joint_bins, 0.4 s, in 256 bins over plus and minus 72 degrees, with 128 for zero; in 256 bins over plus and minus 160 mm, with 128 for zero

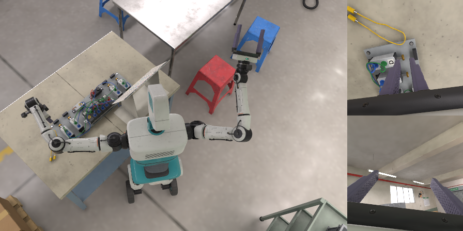R joints 38 144 -17 103 -16 -24 -13, 382 -535 862, 74 -25 63, -13 -96 -23, 128. L joints 88 88 -82 67 94 -96 -78, 358 652 165, 4 -10 -99, 84 55 -3, 22. Torso joints 387. Base. Camera -562 187 1995, 41 -18 -90, -19 -98 10

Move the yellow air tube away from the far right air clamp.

128 128 128 128 128 128 128 255 117 129 121 132 117 142 142 45 128 128 128 128
